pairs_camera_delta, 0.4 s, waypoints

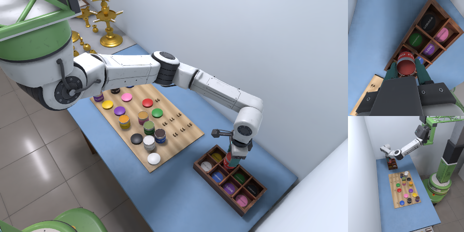R 227 162 927, -3 63 78, -7 78 -63, 49. Base. Camera 935, 3 -63 -78

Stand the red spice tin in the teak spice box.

position x=-1 y=+24 z=+31 rotation rx=+0.1 ry=+0.1 rz=-0.1 grip=-9 | base forward=+0 left=+0 turn_left=+0.0
